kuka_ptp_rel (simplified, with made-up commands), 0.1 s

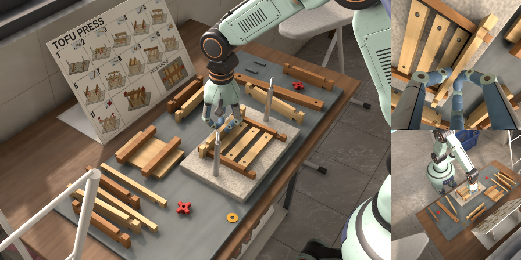R joints -3 17 109 -1 48 4, 417 19 69, -7 -1 -100, 100 -1 -7, 7, tips 0 -15 146, 6 7 143, -6 8 143. Torso joints 181. Base. Camera -28 767 848, 43 -60 -68, -81 -59 1

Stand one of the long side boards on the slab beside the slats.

GRIP(0.0)
SET_thumb({thumb_x 0.0, thumb_y -11.1, thumb_z 6.0})
SET_index({index_x 7.1, index_y 7.9, index_z 5.1})
SET_middle({middle_x -7.1, middle_y 7.9, middle_z 5.1})
